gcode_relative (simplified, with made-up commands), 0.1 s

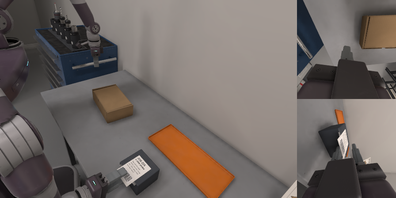R 448 -380 92, 92 35 -17, 16 6 99, 35. L 441 320 191, 1 -1 -100, 0 -100 1, 0. Base. Camera 375 -708 683, 32 74 -59, 94 -33 9

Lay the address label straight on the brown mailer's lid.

T1 G91 G1 X4.1 Y1.8 Z-0.9
